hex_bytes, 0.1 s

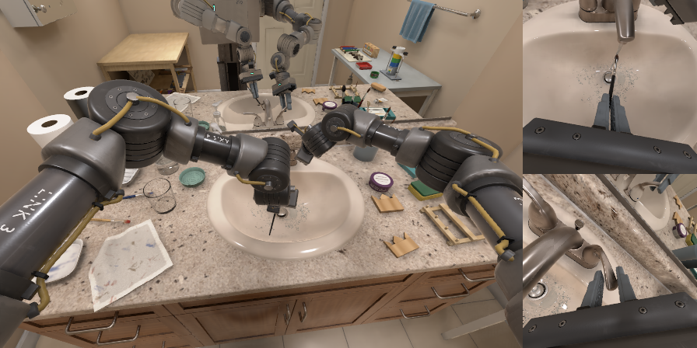R 154 512 639, -1 73 68, 51 -58 64, 22. L 51 536 433, 13 84 53, 97 0 -23, 5. Base. Head -5 44. Camera 1462, 0 70 71, 100 0 0

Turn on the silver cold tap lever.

7F98047ED8008008009707EC75C77F7EF809817FFF800800800800800
